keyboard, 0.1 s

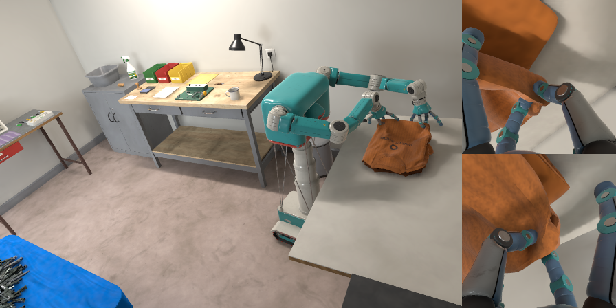R 633 1072 1676, 41 88 23, 42 -40 81, 2, tips 0 -10 122, 75 0 122, 0 6 126, -76 0 121. L 808 1075 1563, 17 96 -22, 73 2 68, 2, tips 0 0 122, 75 0 122, 0 -15 122, -75 0 122. Base. Camera 2000, -13 54 83, 97 23 0

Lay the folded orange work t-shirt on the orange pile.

R> d1 f2 w1 x2 L> d1 f2 w2 x2
